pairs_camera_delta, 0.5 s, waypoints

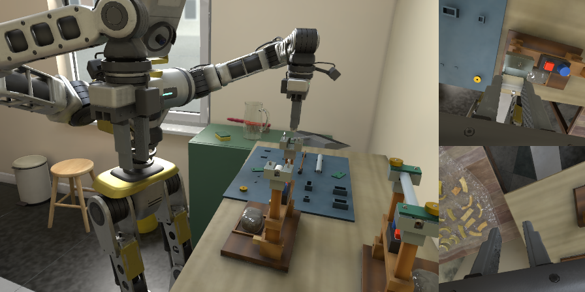R -136 18 499, -2 94 34, 44 -30 85, 29. L 207 -66 848, -2 93 36, -33 33 -88, 26. Base. Camera 532, 2 -94 -34

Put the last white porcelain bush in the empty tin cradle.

R: position x=+0 y=+0 z=+0 | L: position x=-1 y=+20 z=+4 rotation rx=-0.2 ry=+0.0 rz=-0.1 grip=-3 | base forward=+0 left=+0 turn_left=+0.0
